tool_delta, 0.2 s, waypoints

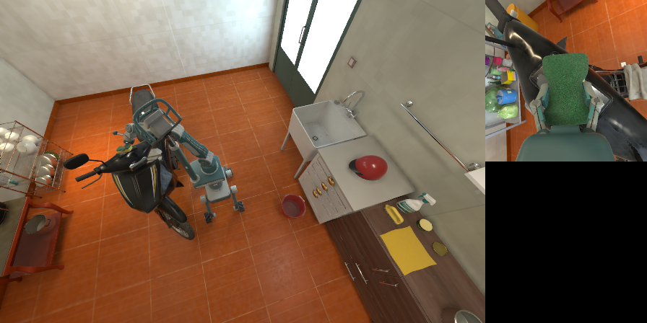R -934 1145 732, -57 69 -45, -17 43 89, 47. Base. Camera 1493, 0 88 47, 100 0 0

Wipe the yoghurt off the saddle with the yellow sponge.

R513480514500497500498
